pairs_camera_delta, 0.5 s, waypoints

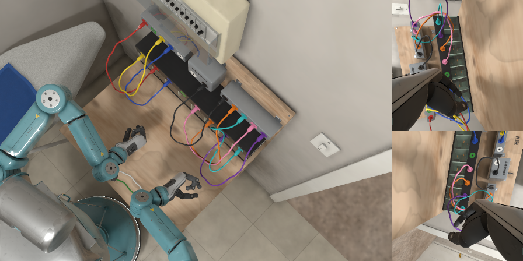R 2 209 1328, 75 40 53, 35 -92 20, 7, tips 15 31 124, 16 63 125, 7 44 74. L -229 -4 1410, -20 -59 78, -96 29 -2, 7, tips 15 -31 125, 15 -63 126, 7 -44 74. Base. Camera 1486, 0 -24 -97

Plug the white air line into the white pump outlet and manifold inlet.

R: position x=-35 y=+7 z=+96 rotation rx=+0.8 ry=+5.9 rz=+24.5 grip=+1 thumb thumb_x=+0 thumb_y=-1 thumb_z=+0 index index_x=-1 index_y=+1 index_z=+1 middle middle_x=+0 middle_y=+0 middle_z=+0 | L: position x=-101 y=-70 z=+84 rotation rx=-0.1 ry=-7.2 rz=-26.8 grip=+1 thumb thumb_x=+0 thumb_y=+0 thumb_z=+0 index index_x=+0 index_y=+0 index_z=+0 middle middle_x=+0 middle_y=+0 middle_z=+0
